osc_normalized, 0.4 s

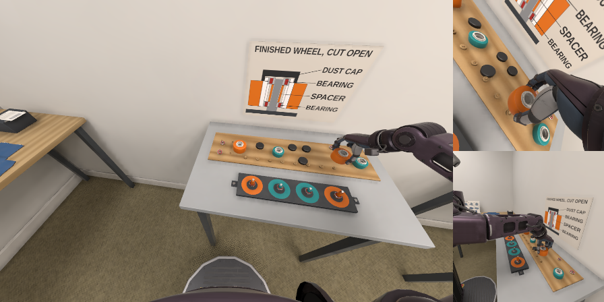R 484 -417 941, 1 -1 -100, 99 17 1, 52, tips 13 6 105, 20 71 105, 5 71 105, -8 34 50, -17 33 46. Base. Camera 129 -3 1360, 66 1 -75, 1 -100 0

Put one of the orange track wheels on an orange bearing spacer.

[-0.552, 0.186, 0.027, 0.000, 0.000, 0.000, 0.08, 0.000, 0.000, 0.000, 0.000, 0.000, 0.000, 0.000, 0.000, 0.000, 0.001, 0.002, -0.015, -0.003, 0.004, -0.015, 0.000, 0.000, 0.000]
